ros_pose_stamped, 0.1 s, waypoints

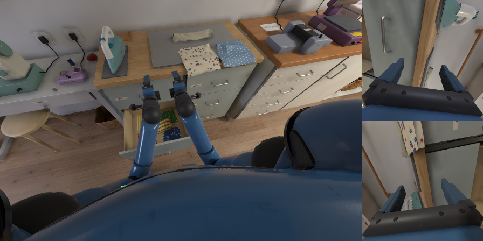R 582 -96 862, 97 0 -24, -24 0 -97, 90. L 584 46 860, 97 0 -24, 24 0 97, 90. Base. Camera 93 -10 1334, 47 -11 -88, -23 -97 0
right_pose: {position: {x: 0.5825, y: -0.0959, z: 0.8616}, orientation: {x: -0.559, y: 0.557, z: -0.436, w: 0.433}}
right_gripper: {position: 0.0902}
left_pose: {position: {x: 0.5839, y: 0.0458, z: 0.8599}, orientation: {x: 0.556, y: 0.559, z: 0.434, w: 0.436}}
left_gripper: {position: 0.0897}
base: {forward: 0.0000, left: 0.0000, turn_left: 0.000}

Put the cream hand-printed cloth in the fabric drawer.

right_pose: {position: {x: 0.5825, y: -0.0991, z: 0.8612}, orientation: {x: -0.558, y: 0.559, z: -0.433, w: 0.434}}
left_pose: {position: {x: 0.5832, y: 0.0429, z: 0.8591}, orientation: {x: 0.560, y: 0.560, z: 0.433, w: 0.430}}
base: {forward: 0.0000, left: -0.0354, turn_left: 0.000}
